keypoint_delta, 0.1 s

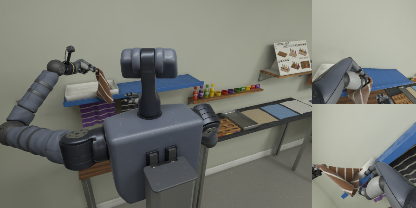R -186 487 1045, -99 -10 -12, -9 -25 96, 14, tips 15 26 124, 16 68 125, 6 43 74, -10 41 65, -21 39 59. L -326 299 999, 75 50 44, 38 21 -90, 0, tips 14 -41 124, 17 -52 126, 6 -45 63, -11 -43 56, -22 -42 51. Base. Camera 1816, 0 45 89, 100 1 0

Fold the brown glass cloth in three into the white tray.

R491525504504471499505474490t500505499i500496499m500500498r500500499l500500499 L499500500t502490497i502510496m500500501r500500500l500500500 B500500500
